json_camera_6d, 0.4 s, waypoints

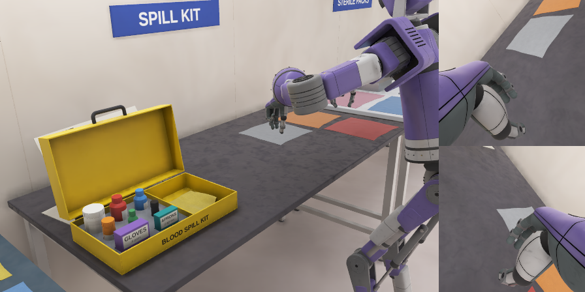R 540 -183 1816, 3 94 35, -99 -2 13, 44, tips 15 17 124, 24 76 125, 6 76 125, -10 40 66. L 220 -69 1552, 4 94 34, 30 32 -90, 43, tips 15 -18 124, 23 -76 126, 6 -76 125, -10 -40 66. Base. Camera 649, -4 -94 -35
{"right": {"position": [0.540, -0.183, 1.816], "rotation": [-0.126, 0.348, -0.929, -0.992, -0.016, 0.128], "gripper": 0.044, "thumb": [0.015, 0.017, 0.124], "index": [0.024, 0.076, 0.125], "middle": [0.006, 0.076, 0.125], "ring": [-0.010, 0.040, 0.066]}, "left": {"position": [0.220, -0.069, 1.552], "rotation": [0.952, -0.138, 0.272, 0.303, 0.318, -0.898], "gripper": 0.043, "thumb": [0.015, -0.018, 0.124], "index": [0.023, -0.076, 0.126], "middle": [0.006, -0.076, 0.125], "ring": [-0.010, -0.040, 0.066]}, "base": [0.000, 0.000, 0.000]}

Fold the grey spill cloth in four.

{"right": {"position": [0.539, -0.183, 1.815], "rotation": [-0.126, 0.349, -0.929, -0.992, -0.016, 0.128], "gripper": 0.044, "thumb": [0.015, 0.017, 0.124], "index": [0.024, 0.076, 0.125], "middle": [0.006, 0.076, 0.125], "ring": [-0.010, 0.040, 0.066]}, "left": {"position": [0.220, -0.069, 1.552], "rotation": [0.952, -0.138, 0.272, 0.303, 0.319, -0.898], "gripper": 0.043, "thumb": [0.015, -0.018, 0.124], "index": [0.023, -0.075, 0.126], "middle": [0.006, -0.076, 0.125], "ring": [-0.010, -0.040, 0.066]}, "base": [0.007, -0.061, 0.002]}
